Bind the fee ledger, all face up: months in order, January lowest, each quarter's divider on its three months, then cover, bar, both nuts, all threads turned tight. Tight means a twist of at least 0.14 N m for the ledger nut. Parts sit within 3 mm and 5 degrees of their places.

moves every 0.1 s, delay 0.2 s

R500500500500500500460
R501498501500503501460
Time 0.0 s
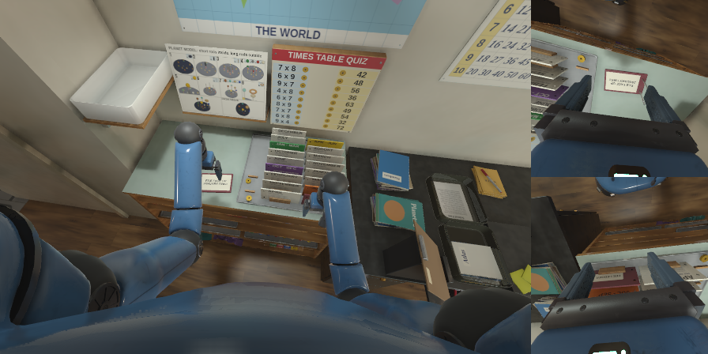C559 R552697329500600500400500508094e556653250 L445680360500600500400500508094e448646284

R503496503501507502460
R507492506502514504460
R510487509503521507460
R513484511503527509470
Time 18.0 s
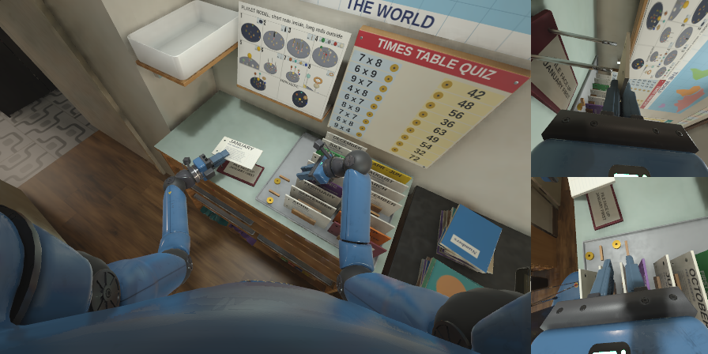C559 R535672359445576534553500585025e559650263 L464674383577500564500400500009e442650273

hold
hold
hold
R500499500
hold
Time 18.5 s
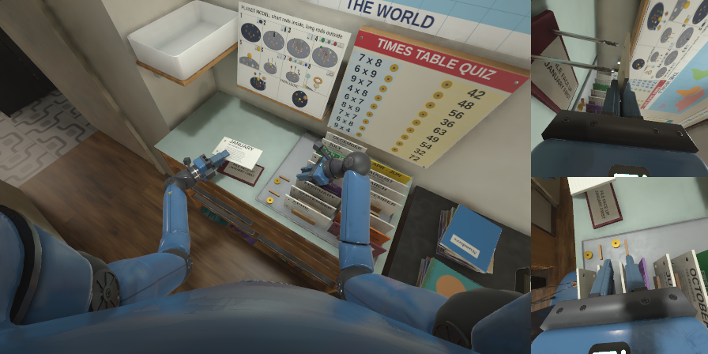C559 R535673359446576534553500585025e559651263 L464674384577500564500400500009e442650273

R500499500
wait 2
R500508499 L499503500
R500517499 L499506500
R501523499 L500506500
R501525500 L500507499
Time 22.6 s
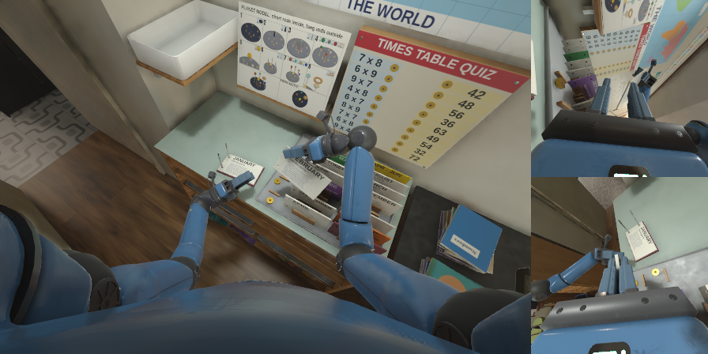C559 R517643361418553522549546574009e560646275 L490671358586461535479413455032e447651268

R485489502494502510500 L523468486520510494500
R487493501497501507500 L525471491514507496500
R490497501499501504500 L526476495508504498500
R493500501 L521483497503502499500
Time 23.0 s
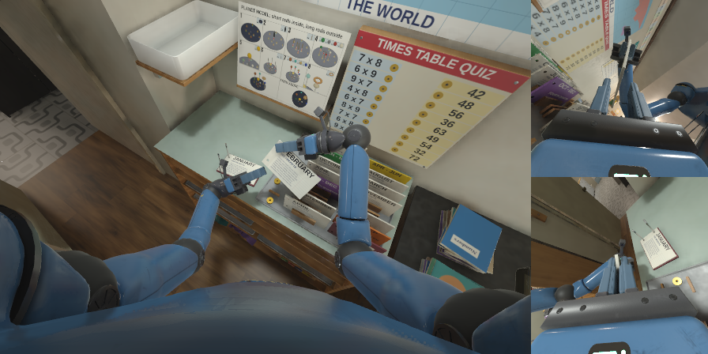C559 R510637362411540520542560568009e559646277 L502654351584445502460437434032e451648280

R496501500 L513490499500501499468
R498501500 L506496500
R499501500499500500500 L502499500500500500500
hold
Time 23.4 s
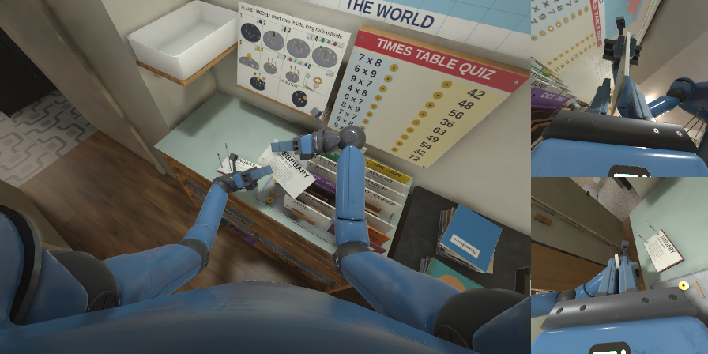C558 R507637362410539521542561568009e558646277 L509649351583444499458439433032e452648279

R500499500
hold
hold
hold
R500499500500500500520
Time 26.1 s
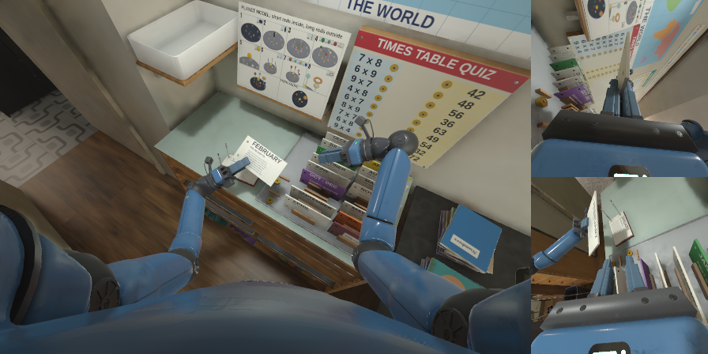C559 R552650361423559525552535578025e571645277 L485661367586464537481411458009e446650273

R556526502507498486500 L469514524481490506500
R553525502507498486500 L472515522483491506500
R548526501507498488500 L477515518486493505500
R537523501505499490500 L485513511490495503500
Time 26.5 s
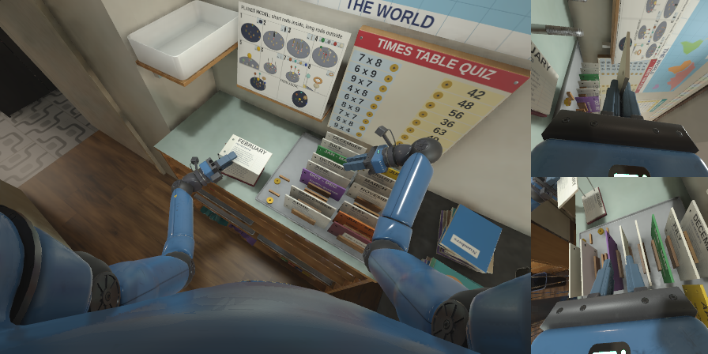C559 R577662362436570530555515583025e577643277 L472668378581486557494401484009e444650271

R522516501503500494500 L493510505495497502500
R509509501501500497500 L498506501
hold
L500500500
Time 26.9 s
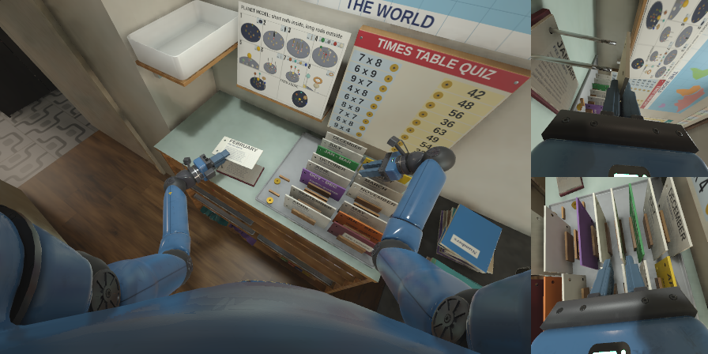C559 R593672362445576534554501584025e581642277 L464674383577500564500400500009e442650273

hold
R500500499
hold
hold
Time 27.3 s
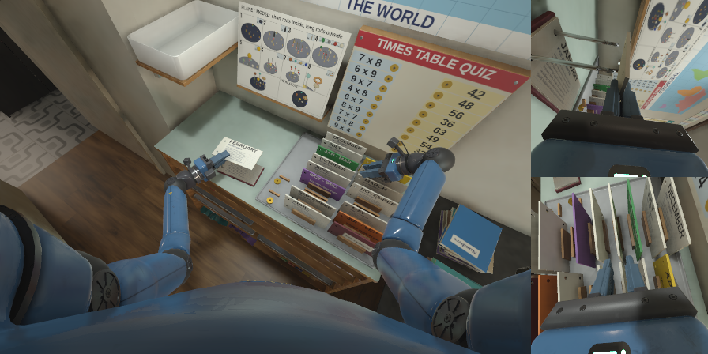C559 R594673362446577534554500584025e582642277 L465674383577500564500400500009e442650273

R500500499 L500498500
hold
hold
hold
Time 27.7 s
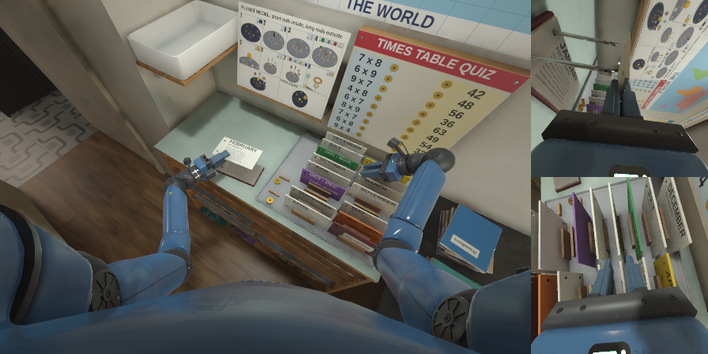C559 R594673362446577534554500584025e581642277 L465674384577500564500400500009e442650273

R500509500 L500503499
R500518500 L500506499500500499500
R500523499 L500506500
R501524500 L500506500
R501519500 L500509500
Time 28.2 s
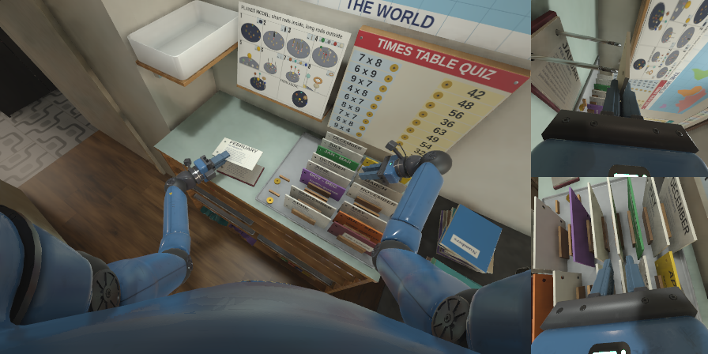C559 R594677362446577534554500584025e581642277 L465675383577500564500400500009e442650273

R501511500 L500512499
R500505499 L500508499
hold
R500499500
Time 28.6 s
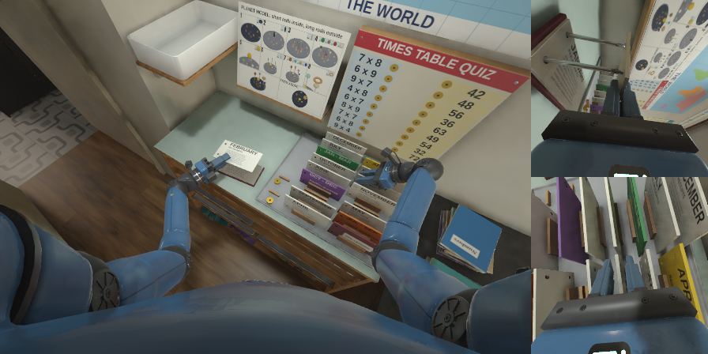C559 R594685362446577534554501584025e581643276 L465679383577499564500400500009e441649275

R500499500501500500476
hold
hold
hold
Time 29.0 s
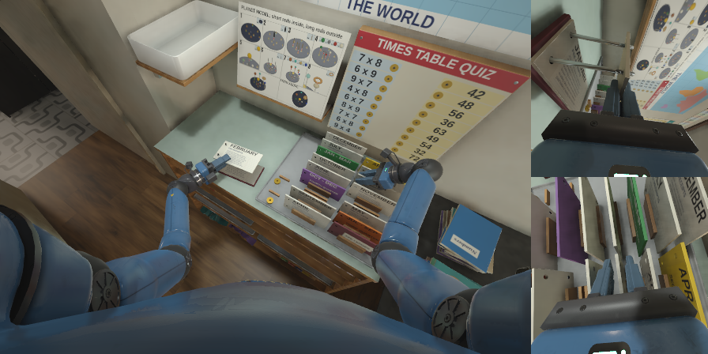C559 R594685362446577535554500584025e581643276 L465680383577499564500400500009e441649275

hold
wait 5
R500499501
hold
hold
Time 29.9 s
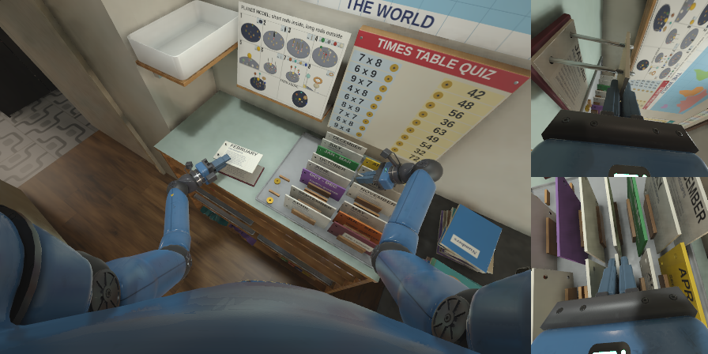C559 R594685362446577535554500584009e581643276 L465680383577499564500400500009e441649275

hold
R500495499 L500505500500500500537
R499489499501500499500 L500511500
R499482498502500498500 L500519500
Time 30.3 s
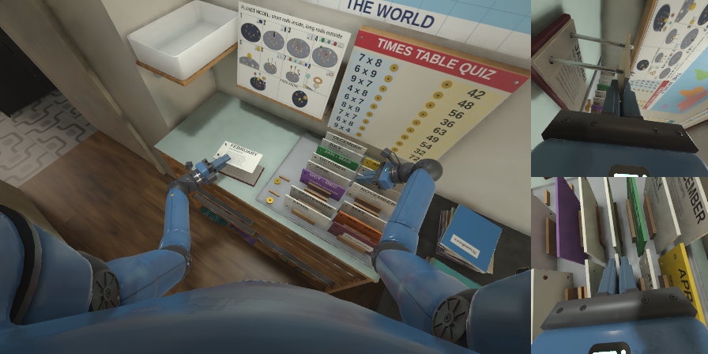C559 R594685362446576535554500584009e581643276 L465680383577500564500400500009e441649275

R498475498503500498500 L500524500
R498473497504500498500 L500521500
R498472497505499497500 L500513500
R498467496506499496500 L500506500
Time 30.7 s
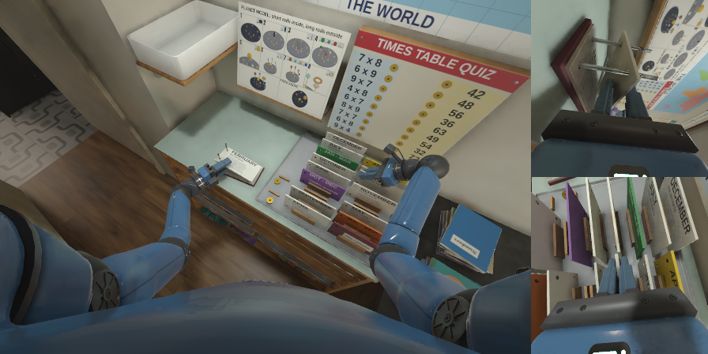C559 R593675361448577538554494584009e579644274 L465690383577499564499400500040e439647282

R496461495506500497500 L501502498
R490460496505500499500 L503499495
R481464497502500501500 L507499489
R466473499497501506500 L516500476
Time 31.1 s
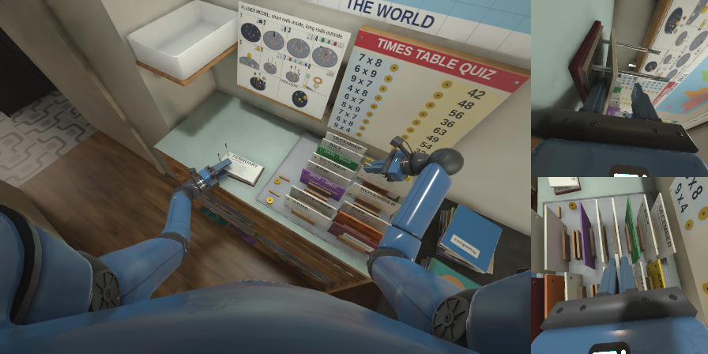C559 R592661360452576544553485583009e578645272 L465692383577499564500400500046e439646283

R452481500493501512500 L524498465501500499486
R444486501491501515500 L529491462505502498500
R441488501489501516500 L530483465511505496500
R440488501489501516500 L528474473518509494500
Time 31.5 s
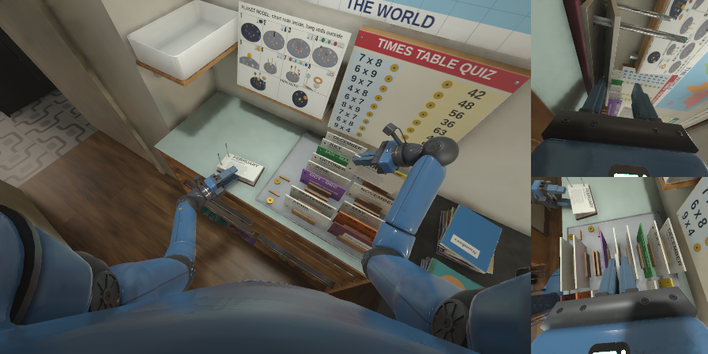C559 R575650360444572541556497583009e575645273 L473691371577498564499400498046e444651269

R440488502489501516500 L525467482523512492500
R440488503488501516500 L523463486525513492500
R441488503488502517500 L523463486525513492500
R441487502489502517500 L522463484526513491500
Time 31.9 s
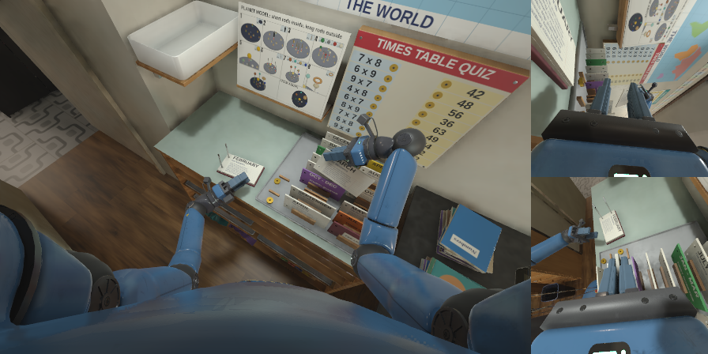C559 R545644360426561529554528579009e568645276 L487677360584471545486407467032e447652266

R442487502489501516500 L522463484526513491500
R446488502490501515500 L523465485523512492500
R451490502491502514500 L524467487520511493500
R464495503494501509500 L525472491514508496500
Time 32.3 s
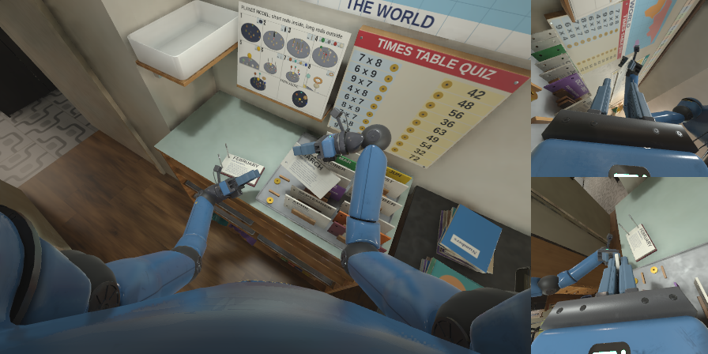C559 R522639361415548522547550572009e563646277 L495663354585451518469425442032e448650275

R477499503497501505500 L526477494508504498500
R488500501 L521483497
R495501500 L514490499501500500468
L506495499500500500500
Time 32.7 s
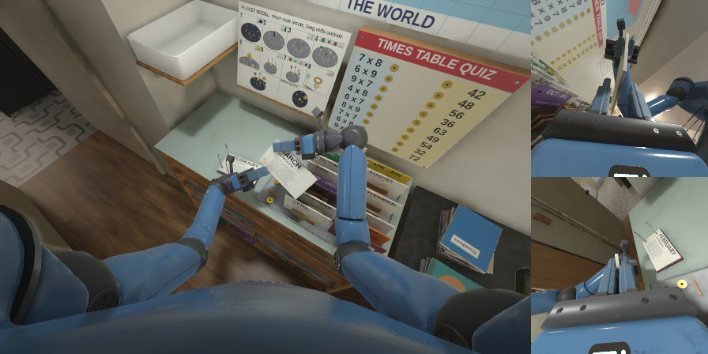C559 R508637362410539520542561567009e558646277 L507651351583444500458439433032e452648280

hold
hold
hold
hold
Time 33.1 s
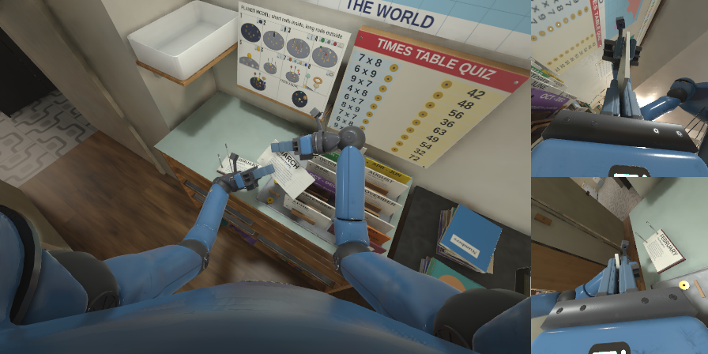C559 R507638362410539520542561567009e558646277 L509649351583444499458439433009e453648279

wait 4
L499501500
R500499500
hold
hold
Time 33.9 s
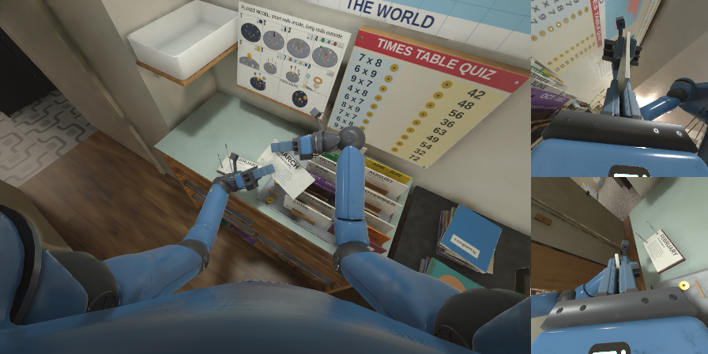C559 R507638362410539520542561567009e558646277 L509649351583444499458439433009e453648279

R500499500500500500520
hold
hold
R501499500
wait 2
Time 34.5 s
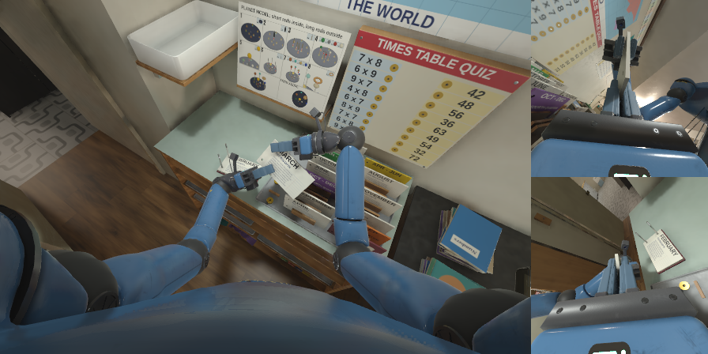C559 R507638362410539520542561567024e558646277 L509650351583444500459439433009e452648279

R503499499 L499500500
R509496497 L496502500
R518496498501500499500 L490506503498499501500
R528498502502499497500 L482510507495498502500
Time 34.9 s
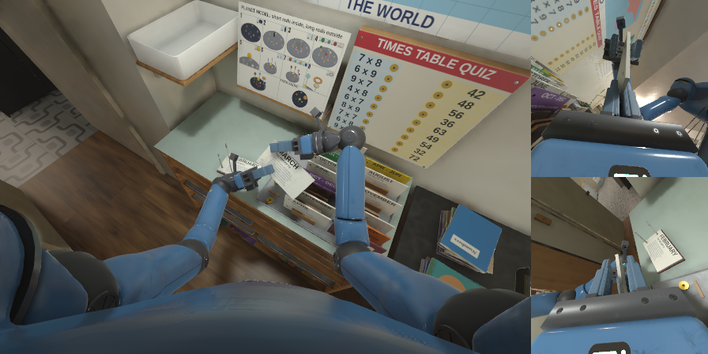C559 R508637362410539520542561567029e558646277 L509650351583444500459439433009e452648279

R534505510504498493500 L475512514490495503500
R536518520506498488500 L470513522484492505500
R537527528508498486496 L466515528479490506500
R537530531509498485500 L464516530477488507500
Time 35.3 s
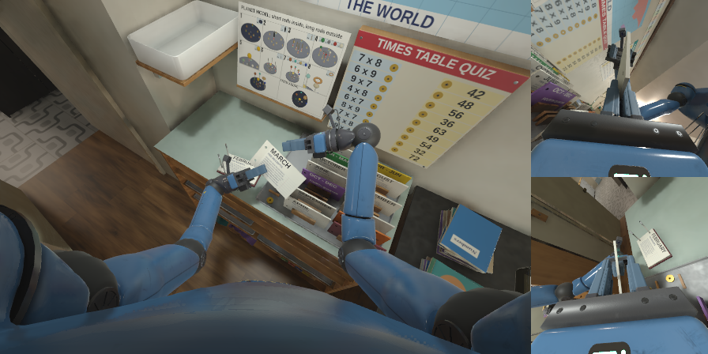C558 R519637364412543521544556570029e562644279 L501654354585447507463432436009e450648279

R537531532509498484500 L464517531477488508500
R537531532509498483500 L464517530477488508500
R537531532509498483500 L464517530477488507500
R537531533509498483500 L464517529477488507500
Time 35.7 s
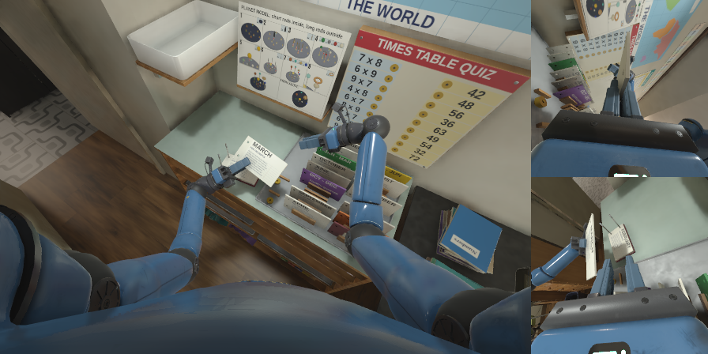C559 R536650377423559524552536578025e566639288 L485661367586464537481411458009e446650273

R536530532509498484500 L467517526479489507500
R533530528509498485500 L472517521483491506500
R525526522507499489500 L481515515489494504500
R514519513504500493500 L491511507494497502500
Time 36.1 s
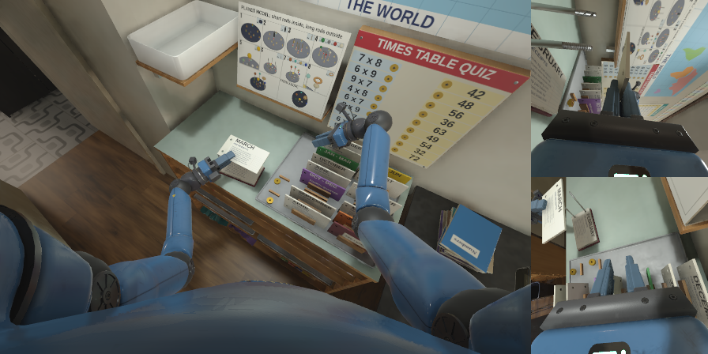C559 R552664391437572530554512583025e570633297 L470669379580490559496401489009e443650271

R506510506502500496500 L498506501
R502504501
hold
L500499500
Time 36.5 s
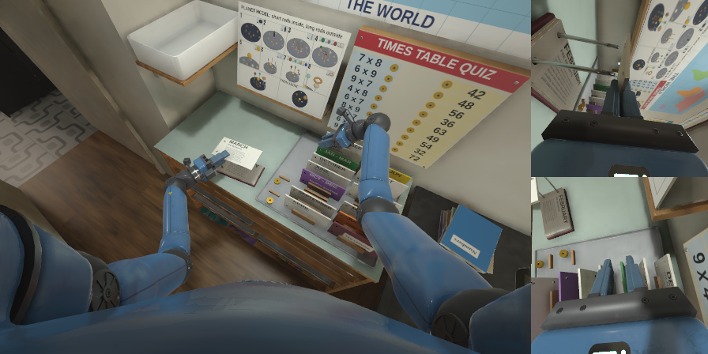C559 R559673398446577534553500585025e572629300 L464674383576500564500400500009e442650273

hold
R500504500 L500501499
R500512500 L501502498501499499500
R500520499 L501504498
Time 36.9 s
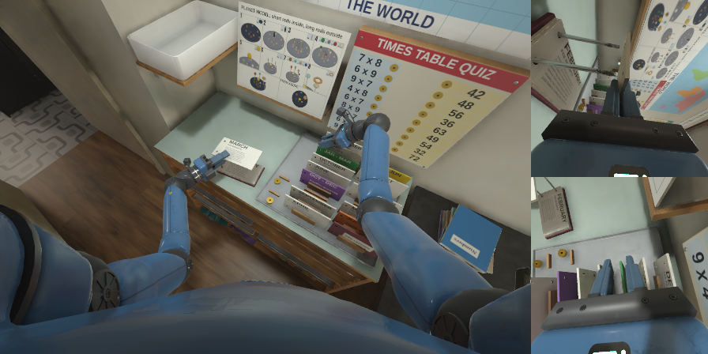C559 R559673398446577534554500584025e572629300 L464674384577500564500400500009e442650273

R500524499 L501505498500499500500
R500522500 L501508499
R500515500 L500512500
R500507500 L500510500
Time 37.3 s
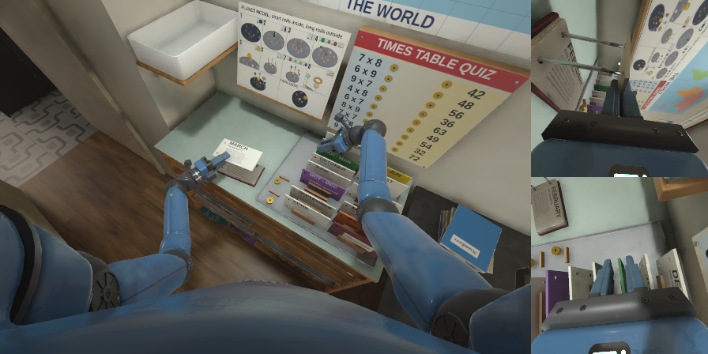C559 R559681398446577534554500584025e572629300 L465676383576499565500400500009e442650272

L500504500
hold
hold
R500500499500500500476
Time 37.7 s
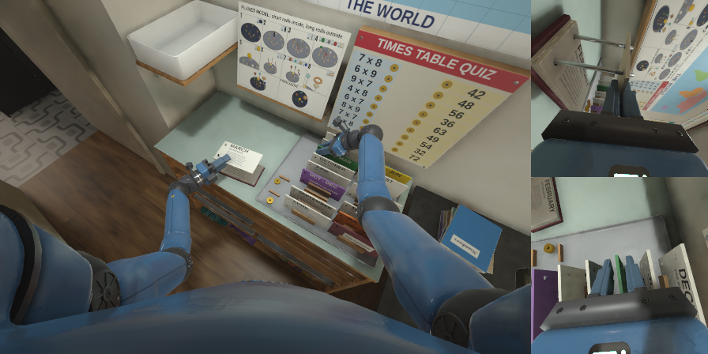C559 R559685398446577534554500584025e572629301 L465680383576500566500400500009e442650274

hold
hold
hold
hold
hold
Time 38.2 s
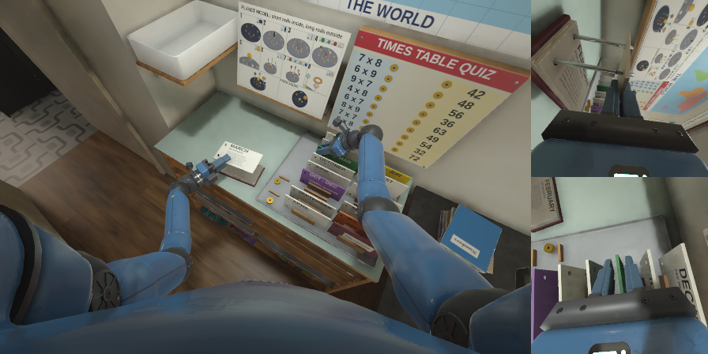C559 R559685398446577534554500584009e572629301 L465680383576500566500400500009e442650274

hold
hold
R500495500 L500505500500500500527
R500488500 L500511500
R500479500 L500519499
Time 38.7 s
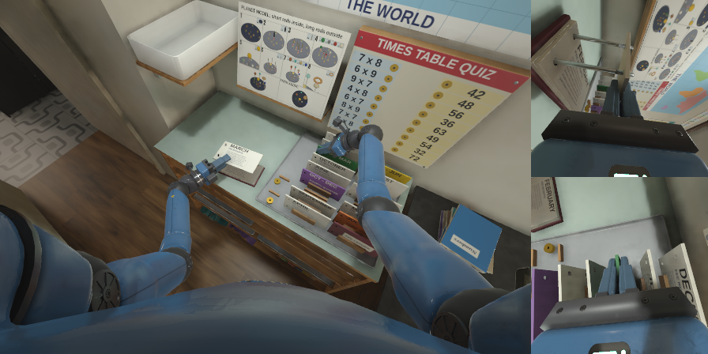C559 R559685398446577534554500584009e572629301 L465680383576500566500400500009e442650274

R500470500 L500525499
R500465500 L499521500
R499463499 L500513500
R498463498499500501500 L500506500
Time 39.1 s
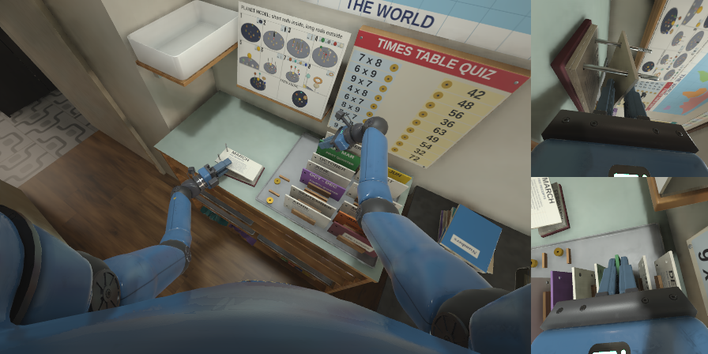C559 R559675398446577535554500584009e572630300 L465689383576499566500400500029e441648278

R495466496499500502500 L501501499
R487472490498500505500 L503499495
R478478484495501508500 L507500489
R472482479494502510500 L516500476
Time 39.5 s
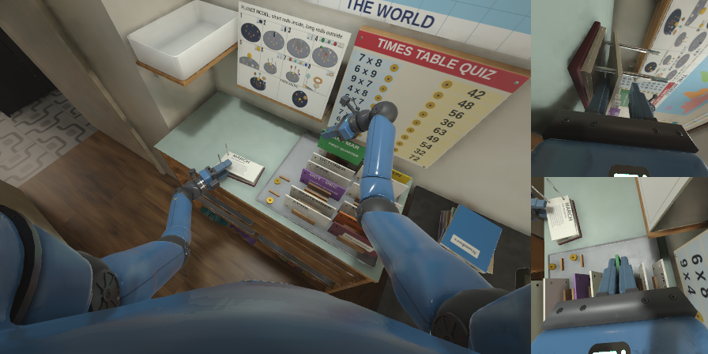C559 R557658396443575533554503584009e571630300 L465692382576500566500400500036e440647280

R469485477493502512500 L525498465501501499496
R468486476493501513500 L530491461506503498500
R468485476493501512500 L531483465511505496500
R468486476493502512500 L528474474517509494500
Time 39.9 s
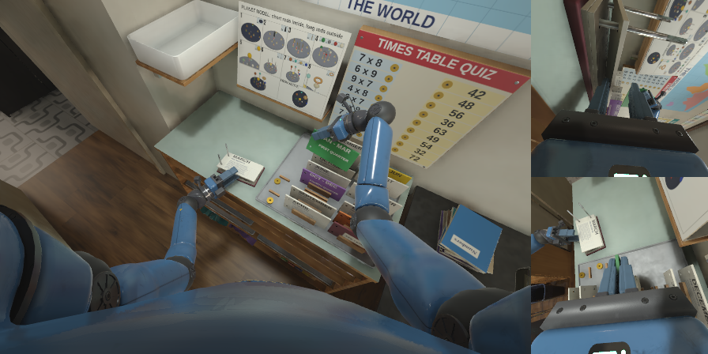C559 R543651386432568528555521581009e568635295 L475690369577497564499400496032e446652264

R467486477493502512500 L524467482523512493500
R467486478493501512500 L522464486525513492500
R468486478493501513500 L522463487525513491500
R468486477493502513500 L522463485526514491500
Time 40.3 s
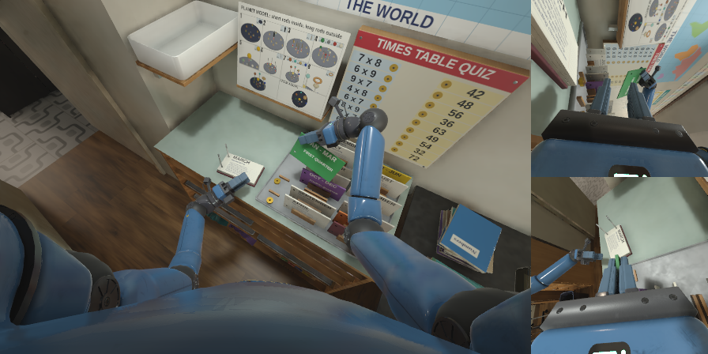C558 R531645377423559524552537577009e565639290 L485679361583475549488405471032e447652263

R469486476493502512500 L522464484526514492500
R470487478494501511500 L522465485524512493500
R472488482495501510500 L523467487521511493500
R479493488496501507500 L525472491514508495500
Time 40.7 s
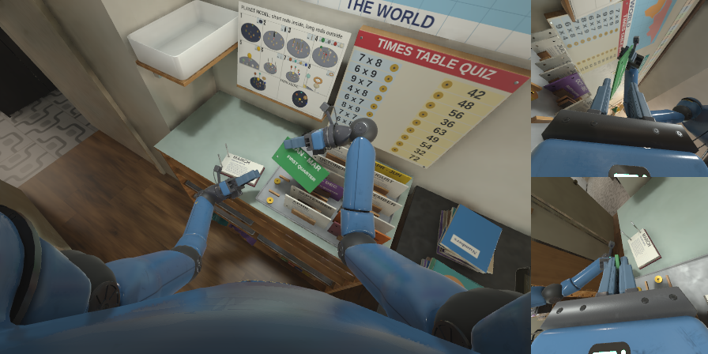C559 R515639366413545521545556570009e560644280 L497661353585449513466428439032e449649277

R486499495 L526477495507504498500
R491501499499500501500 L521484497
R495501500500500501500 L513490499500500500468
L506495500500500500500
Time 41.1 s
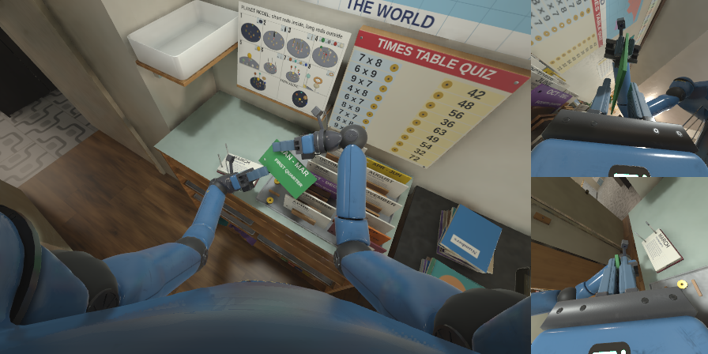C559 R508637362410540520542561567009e558645277 L507651351583444499458439433032e452648279

hold
hold
hold
hold
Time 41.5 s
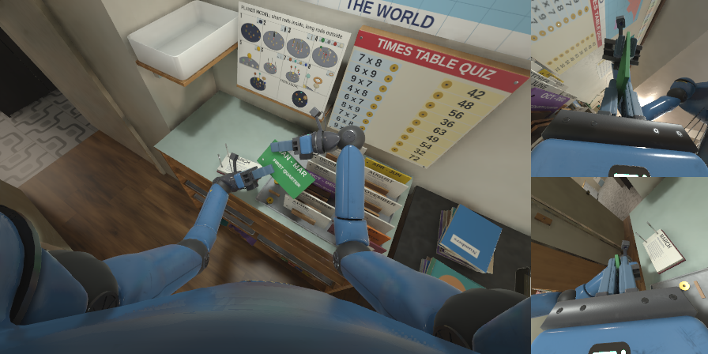C559 R507638362410539520541561567009e558646277 L509649351583444499458439433009e453648279

hold
hold
R500500500500500500520
hold
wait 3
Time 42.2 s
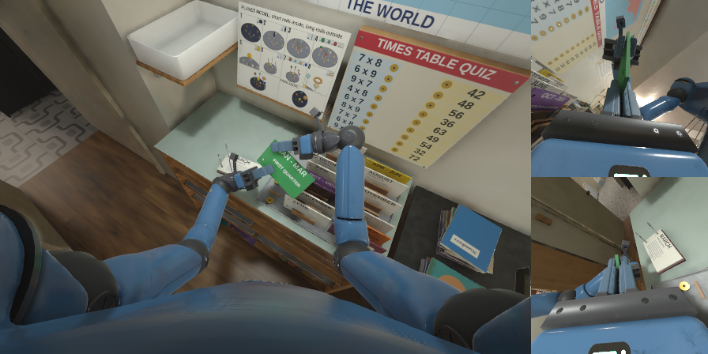C559 R507638363410539520541561567020e558646277 L509650351583444499459439433008e452648279

R500499499
R503498499 L499500500
R507497498 L497502500
R514494496500500499500 L492505501
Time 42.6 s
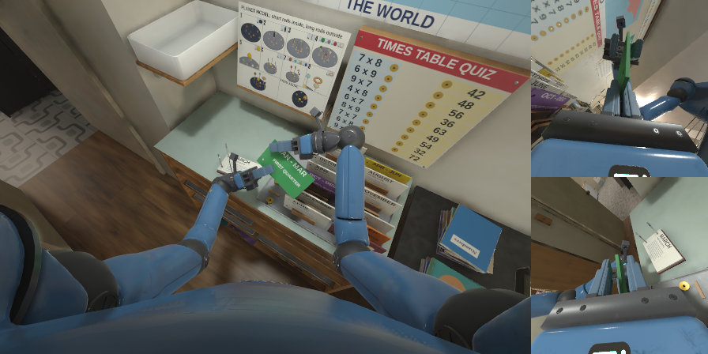C559 R507637362410539520541561567029e558646277 L509650351583444499459439433008e452648279

R522492494 L487508502499499500500
R523497491502499496500 L481510507494497502500
R518509487505498492500 L474512515488494504500
R511521483507498488496 L468514523482491505500
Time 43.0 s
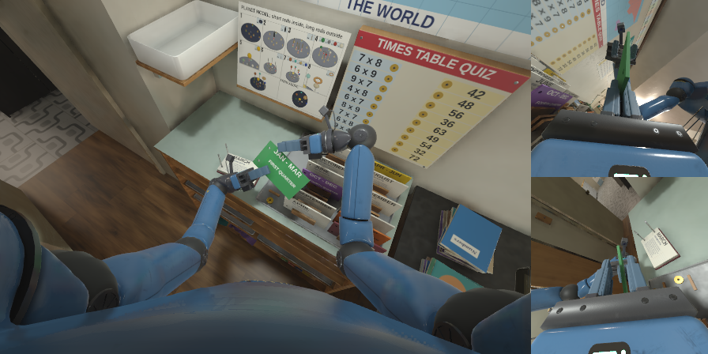C559 R515635360411540520542560568029e560646277 L504652352583445501460437433008e451648280

R506530481509498485500 L464516529477488507500
R503534480510497483500 L462517532475487508500
R503535480510497482500 L461517533474486508500
R504535480510497482500 L461517533474486508500
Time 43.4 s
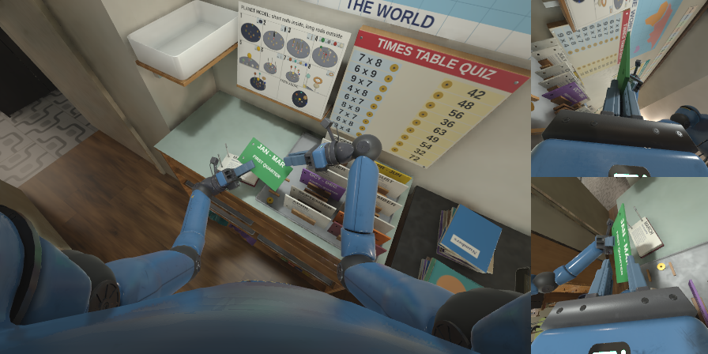C559 R520647352421557524551539577025e559649267 L488660364586460533478414454008e446650273

R504535481510497482500 L461518532474486509500
R504535482509497483500 L463518530476487508500
R504534483508498485500 L470519524481490506500
R503528487507498489500 L480516516487493504500
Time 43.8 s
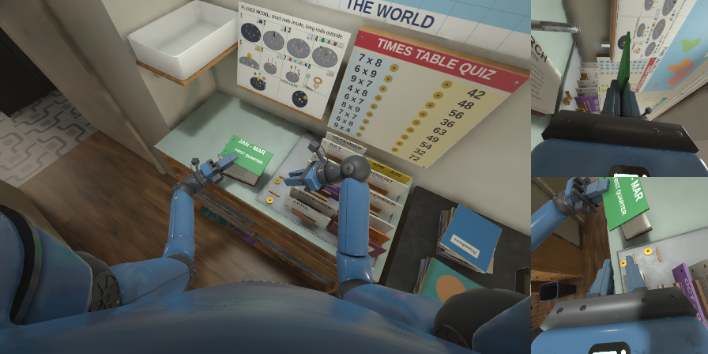C559 R521663344437572530554512583025e557652252 L470668378579489560496401488008e444651270

R502519493504499493500 L490511507493496502500
R501511497 L497506502
R500505499500500499500
L501500500
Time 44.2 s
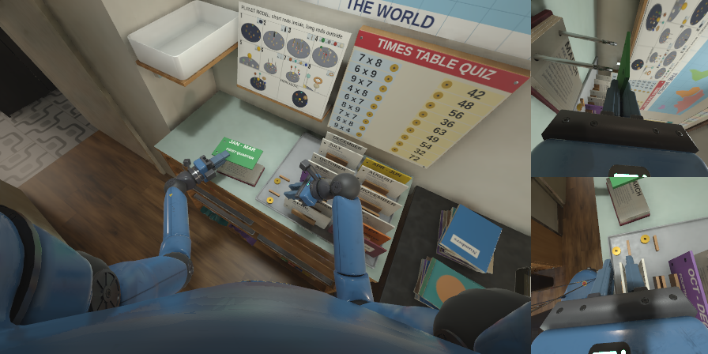C559 R522673340446577534554500584025e557653244 L465674383575500566500400500008e443650271

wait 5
L500499500
hold
hold
R501508499 L501502500
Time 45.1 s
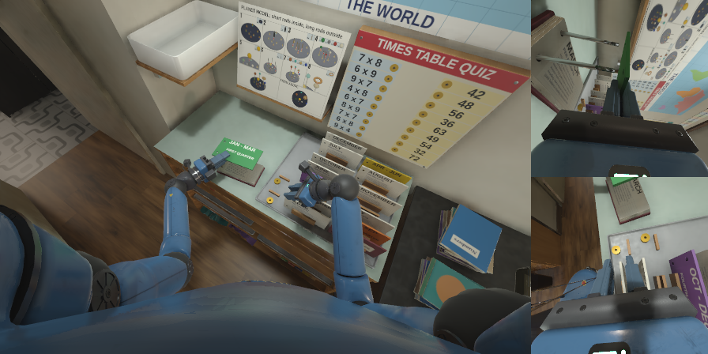C559 R522673340446577534554500584025e557653244 L465674383575500566500400500008e443650271

R501517499 L501505500501500500500
R500523499 L500506500
R500524500 L500507499
R500519500 L500510499
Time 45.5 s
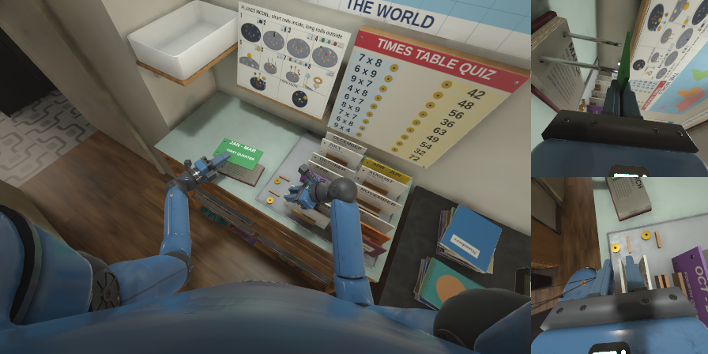C559 R522679340446577534554500584025e557653242 L465676383575499566500400499008e443650272

R500511500 L500512500
R500505500 L500508500
hold
hold
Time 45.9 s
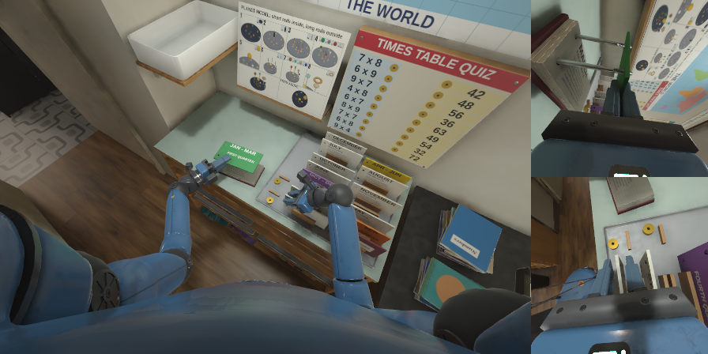C559 R522685340446577534554500584025e557653241 L465680383575499566500400499008e442650273

R500500499500500500476
hold
hold
R500499500
hold
